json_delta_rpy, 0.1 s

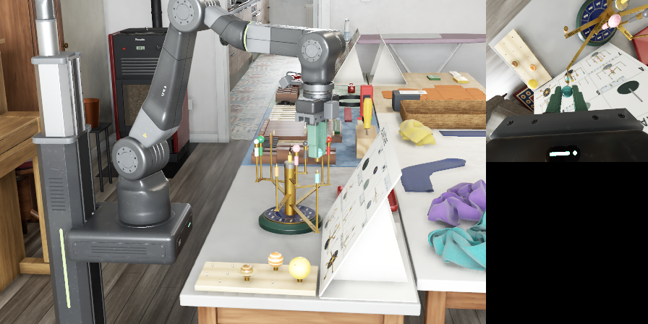R 542 -279 1027, -1 0 -100, 50 87 0, 21. Camera 566 -1750 1435, -12 95 -28, 99 12 -2

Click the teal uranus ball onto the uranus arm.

{"arm": {"position": {"x": 0.3, "y": 0.5, "z": -0.8}, "grip": 0.00}}
